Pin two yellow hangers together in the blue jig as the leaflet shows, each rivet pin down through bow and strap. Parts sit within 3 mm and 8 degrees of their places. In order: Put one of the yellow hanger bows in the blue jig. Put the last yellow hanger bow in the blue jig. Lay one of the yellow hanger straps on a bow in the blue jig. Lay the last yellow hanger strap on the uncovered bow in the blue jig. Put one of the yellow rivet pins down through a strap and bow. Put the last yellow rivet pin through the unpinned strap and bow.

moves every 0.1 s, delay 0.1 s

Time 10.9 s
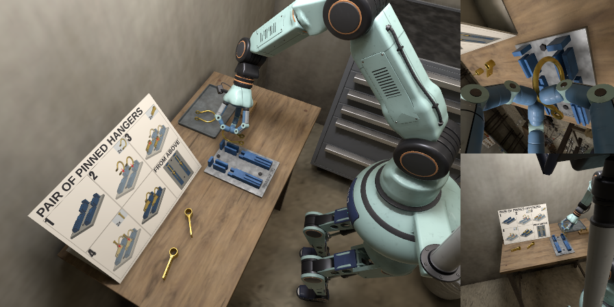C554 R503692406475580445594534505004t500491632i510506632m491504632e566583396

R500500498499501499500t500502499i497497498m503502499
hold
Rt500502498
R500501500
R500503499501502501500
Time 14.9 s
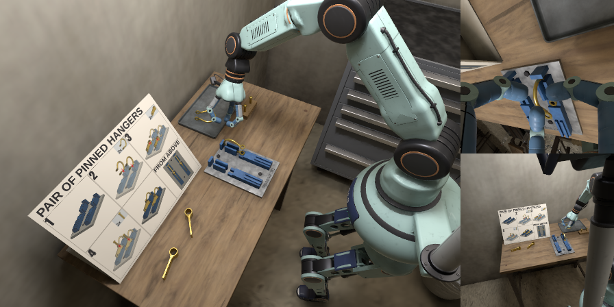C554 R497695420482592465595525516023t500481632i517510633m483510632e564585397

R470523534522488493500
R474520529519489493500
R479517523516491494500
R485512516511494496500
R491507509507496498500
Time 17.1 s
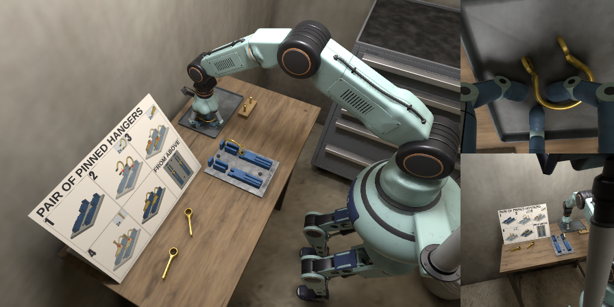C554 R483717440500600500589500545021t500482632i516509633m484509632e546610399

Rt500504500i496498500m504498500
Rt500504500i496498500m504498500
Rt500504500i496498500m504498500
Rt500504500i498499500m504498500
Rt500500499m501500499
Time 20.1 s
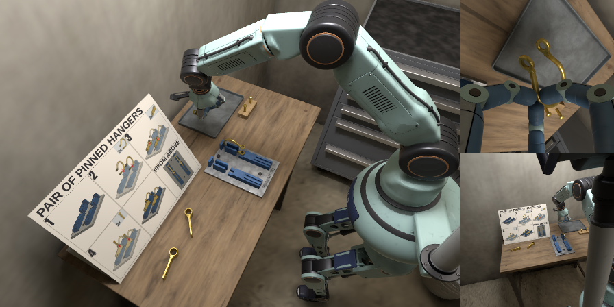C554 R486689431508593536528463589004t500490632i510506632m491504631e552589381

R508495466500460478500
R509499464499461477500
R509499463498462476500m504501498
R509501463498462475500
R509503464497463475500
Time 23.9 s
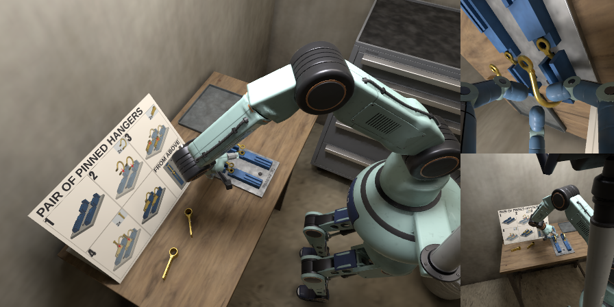C554 R496701389527575560405529506023t500480633i517510633m483509633e543595356

R499493497
R498486495
R497480492500500501500
R494478486498503504500
R490480478496507507500
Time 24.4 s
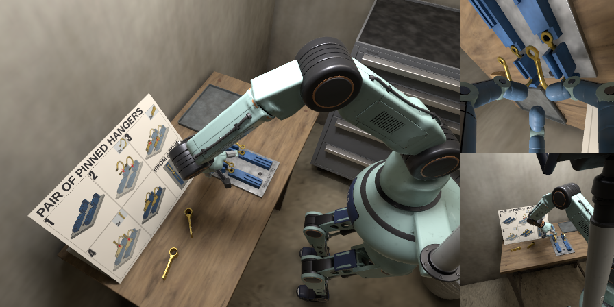C554 R495694386526576560404528506023t500480633i517510633m483509633e545592355

R486490468493513512500
R482501460489518518500
R480510453486523521500
R479515449483528521500
R478517448482530519500
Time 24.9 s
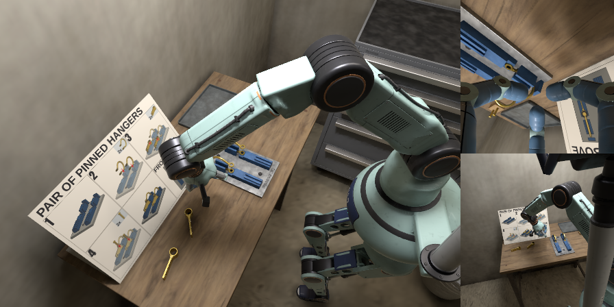C554 R486694365517591538406503534023t500480633i517510633m483509633e548589352

R478518450481529517500
R481516456482525514500
R484514464485521510500
R489510475489515506500
R493507485492510504500
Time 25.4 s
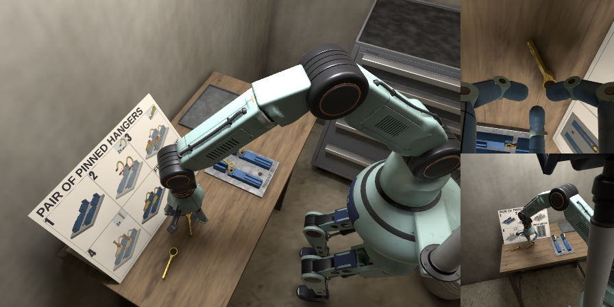C554 R475702341503600505432498573023t500480633i517510633m483509633e546592350

R497503494
hold
hold
R500505500
R501510500
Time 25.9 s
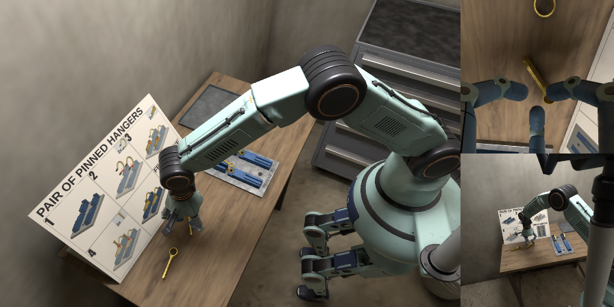C554 R474703338500600500437500577023t500480633i517510633m483509633e545592350

R502517500500499500500
R502522500
R501522499
R501518499
R501512500
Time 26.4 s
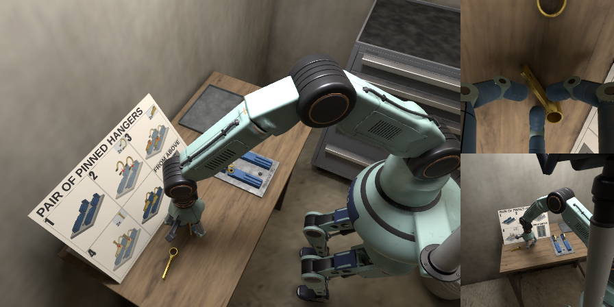C554 R474713338500600500436500577023t500480633i517510633m483509633e542597349

R500506500
R500503500
hold
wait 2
Rt500506500i496498500m504498500
hold
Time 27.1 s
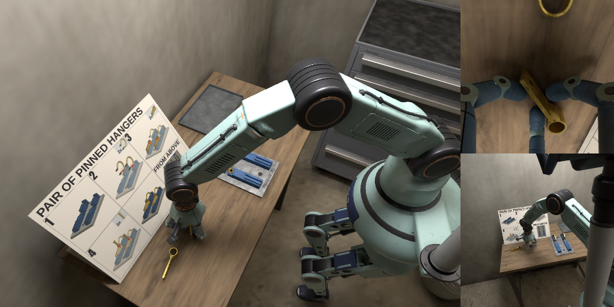C554 R474716338500600500436500577023t500480633i517510633m483509633e541598349

Ri496498500m505497500
Rt500504500i496497500m505497500
Rt500504500i496497500m505497500
Rt500504500i496497500m505497500
Rt500505500i499500500m505497500
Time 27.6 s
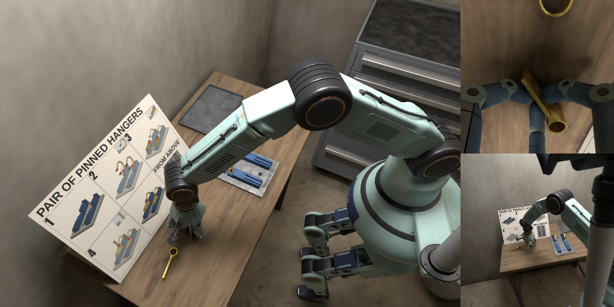C554 R474716338500600500436500577008t500488633i511506633m490506633e541598349

Rt500499499m505497499
Rt500501499i497498498m503499498
Rt500504497i492495495m505498495
Rt500508495i489494492m509496492
R500498500t500508495i488493491m511495491
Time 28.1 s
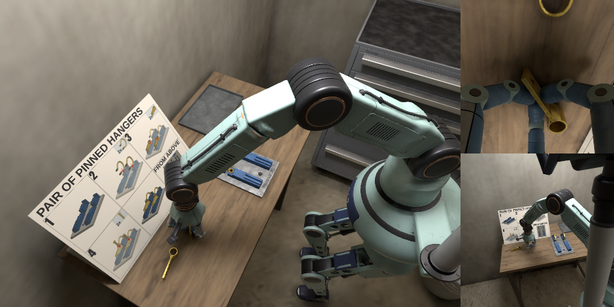C554 R474716338500600500436500577003t500490632i511506633m493503633e541598349

R500495500
R502489501500498500500
R506482504500496500500
R513474509500493500500
R521466514500489500500
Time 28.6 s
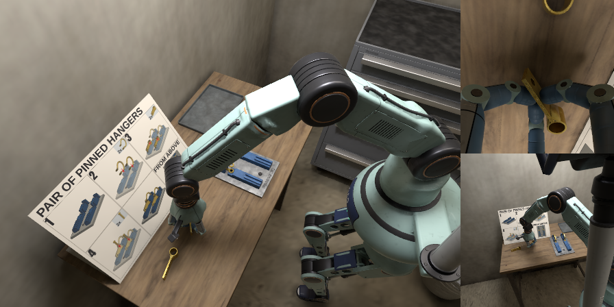C554 R476711338500600500434500575003t500491632i510506633m493503632e543595350

R530463520500485500500
R537465526500482500500
R542471531500480499500
R544479535500479499500
R545487537500479499500
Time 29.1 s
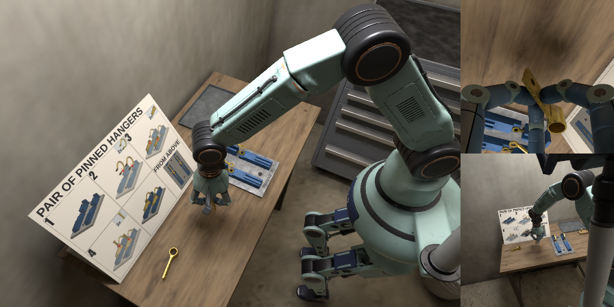C554 R493694350499600500415499553003t500491632i510506633m493503632e560576356

R546494539501479499500
R542504538501479499500
R535513534501480499500
R525521527501482499500
R514527519500485499500
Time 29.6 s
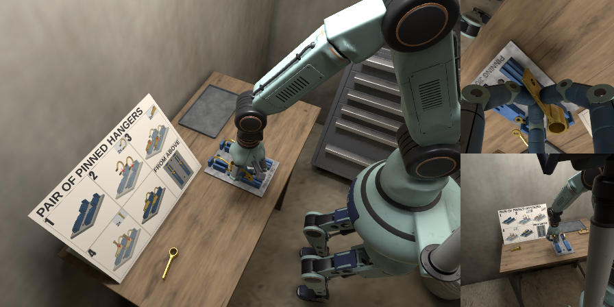C554 R516693370499600500401499516003t500491632i510506633m493503632e575566364

R506527512500489499500
R501520507501492500500
R500511503501496500500
hold
hold
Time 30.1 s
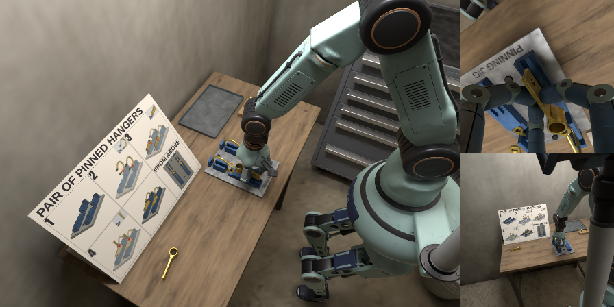C554 R519704376500600500400500497003t500491632i510506633m493503632e569570367

R500500500
hold
R500501500
R499502500502499498500
R499504501503499497500
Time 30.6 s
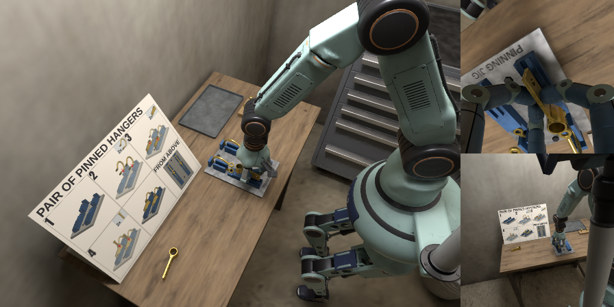C554 R519705376500600500400500497003t500491632i510506633m493503632e568571367

R499507501503499497500
R498507502502499498500
R495506503
R492504504
R490502505
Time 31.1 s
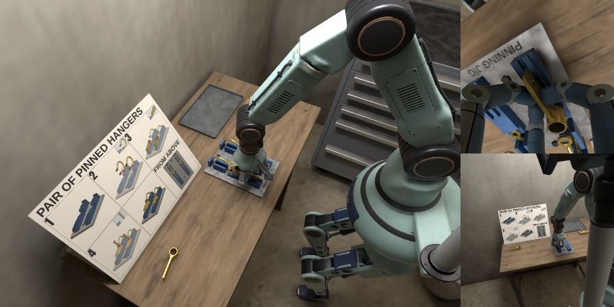C554 R518708377504600504400505495003t500491632i510506633m493503632e564574367

R490500505
R492500505
R495500503
hold
hold
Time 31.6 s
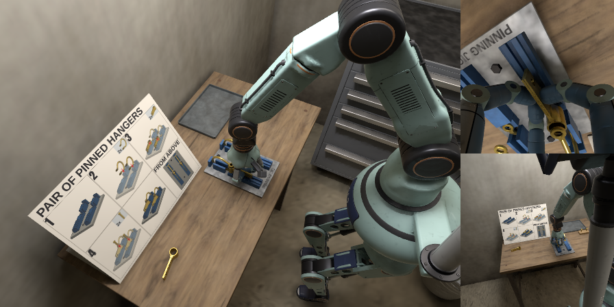C554 R514708379504600504400505495003t500491632i510506633m493503632e562576368

hold
Rt500504497i494496496m506497496
Rt500501500i499500500m501500500
Rt500498500i502501500m498501500
Rt500495500i504502500m496502500
Rt500490500i508504499m490506499
Rt500491500i507504499m491506500
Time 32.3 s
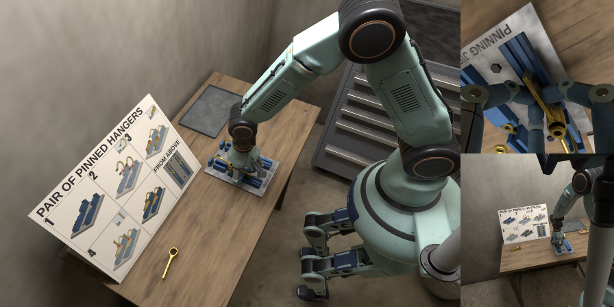C554 R514708379504600504400504495007t500489632i512507633m491503633e562576368

Rt500495500i503502500m494505500
hold
hold
hold
R500497500
R499493499
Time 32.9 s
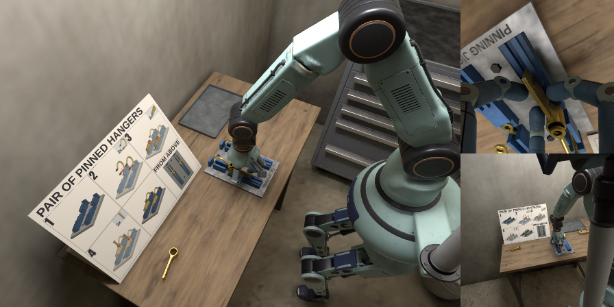C554 R514708379504600504400504495023t500481632i517510633m483509632e562576368

R496489495
R491486488500501500500
R483486478500503500500
R476488469500505500500
R470493461499506501500
